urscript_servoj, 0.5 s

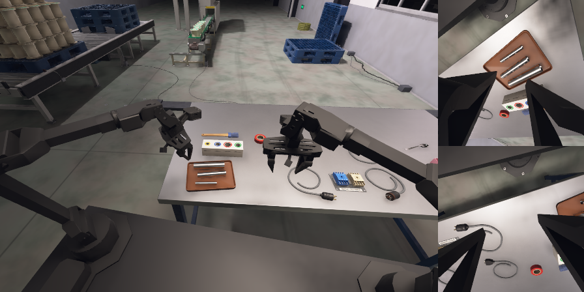R joints 59 13 69 -3 98 55, 288 -114 227, 5 -3 -100, -6 100 -3, 66. L joints 43 -11 103 5 71 2, 313 211 208, 16 -25 -95, 66 75 -9, 37. Camera -125 15 664, 73 13 -67, 18 -98 0
servoj([1.0286, 0.2279, 1.2038, -0.0586, 1.7120, 0.9627]) # right
rq_move(0) # right
servoj([0.7522, -0.1862, 1.7998, 0.0834, 1.2369, 0.0301]) # left
rq_move(112) # left

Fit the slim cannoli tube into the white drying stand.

servoj([0.6612, -0.1825, 2.0080, 0.2770, 0.9410, -0.4816]) # left
rq_move(124) # left
